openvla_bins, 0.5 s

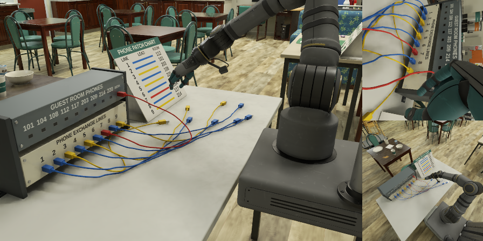R -14 -115 1085, -31 59 74, -83 20 -51, 13, tips 13 21 104, 13 58 105, 5 37 62. Base. Camera 1312, 0 -92 -39

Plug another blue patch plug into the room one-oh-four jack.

194 132 158 128 193 154 41 128 128 128 128 128 128 128 128 128 128 128 128
